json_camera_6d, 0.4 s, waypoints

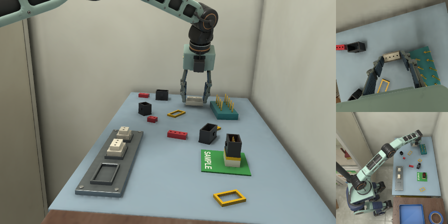R 92 -55 1005, -2 76 65, 100 4 -2, 59. Base. Camera 301, 4 -95 -32
{"arm": {"position": [0.092, -0.055, 1.005], "rotation": [0.041, -0.648, 0.761, 0.999, 0.042, -0.019], "gripper": 0.059}, "base": [0.000, 0.000, 0.000]}

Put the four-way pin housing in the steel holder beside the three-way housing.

{"arm": {"position": [0.073, -0.084, 0.941], "rotation": [-0.180, -0.654, 0.735, 0.977, -0.033, 0.209], "gripper": 0.049}, "base": [0.000, 0.000, 0.000]}
